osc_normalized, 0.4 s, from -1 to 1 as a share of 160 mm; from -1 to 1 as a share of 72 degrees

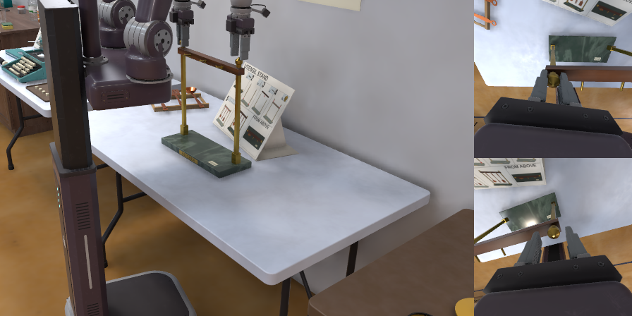R 415 -14 1186, 0 0 -100, 14 -99 0, 48. L 329 302 1161, 0 0 -100, 9 -100 0, 24. Base. Camera -327 -1590 1622, 39 82 -42, 91 -42 3

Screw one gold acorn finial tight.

[-0.012, -0.009, -0.052, 0.000, 0.000, 0.000, -0.03, 0.000, 0.000, 0.000, 0.000, 0.000, 0.000, 1.00, 0.000, 0.000, 0.000]
